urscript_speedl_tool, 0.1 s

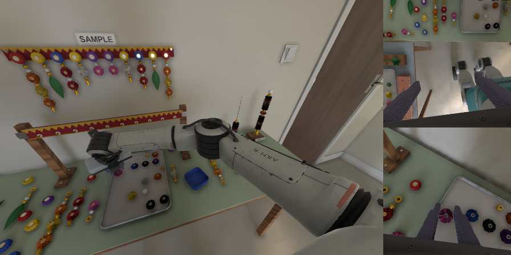R -329 459 367, -32 87 38, 76 0 65, 32. L -323 132 -32, 0 100 0, 90 0 43, 128. Head -26 33. Camera 510, 0 55 83, 100 0 0

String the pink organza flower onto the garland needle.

speedl(in_tool([-0.050, 0.034, -0.217, -0.02, -0.01, 0.04]), a=5) # right
rq_move(196) # right
speedl(in_tool([0.000, 0.000, 0.000, 0.00, 0.00, 0.00]), a=5) # left
rq_move(0) # left
set_head([0.00, 0.00])
